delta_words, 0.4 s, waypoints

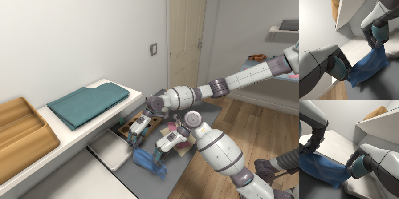R -131 633 491, -25 94 -24, -67 -35 -65, 0, tips 22 56 150, 31 68 154, 5 65 153. L -5 633 392, -29 93 -21, 76 36 54, 0, tips 20 -50 151, 26 -70 154, 7 -70 153. Base. Camera 755, -5 57 82, 100 9 0

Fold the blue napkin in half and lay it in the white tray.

R left 10 up 14 away 1 tipnear 5 cw 7 tipleft 6t504528486i498477489m501491495 L left 11 up 15 away 1 tipnear 4 cw 2 tipleft 6t505469485i503523490m500510495 B500500500
